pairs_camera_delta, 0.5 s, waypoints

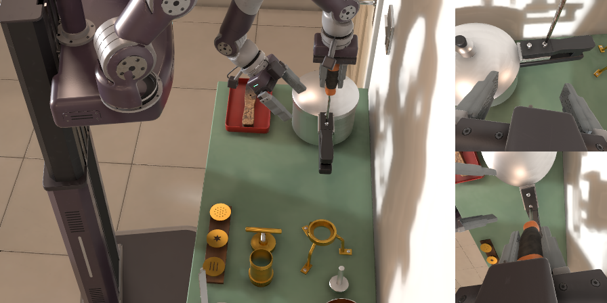R 240 -165 1754, 2 65 76, 100 6 -7, 30. L 162 -124 1887, 69 65 32, -39 71 -59, 93. Base. Camera 1534, -2 -65 -76

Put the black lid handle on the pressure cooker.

R: position x=+2 y=+1 z=+1 rotation rx=-1.3 ry=-39.0 rz=-45.8 grip=-9 | L: position x=+0 y=+0 z=+0 | base forward=+0 left=+0 turn_left=+0.0
